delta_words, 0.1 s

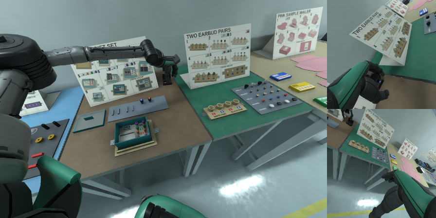R 471 187 -42, 0 100 0, 15 0 99, 96, tips 15 -12 123, 21 106 124, 4 106 125, -13 107 122, -28 104 102. L 20 319 535, 9 99 12, -52 15 -84, 40, tips 15 -19 124, 24 -74 125, 6 -75 125, -10 -40 66, -21 -39 59. Base. Camera 422, -6 72 69, 100 8 0

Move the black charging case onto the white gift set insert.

R right 0t500500500i500500500m500500500r500500500l500500500 L left 7 down 1 away 36 tipaway 1 ccw 10 close 1t500501500i500500500m500500500r500500500l501500499 B500500500
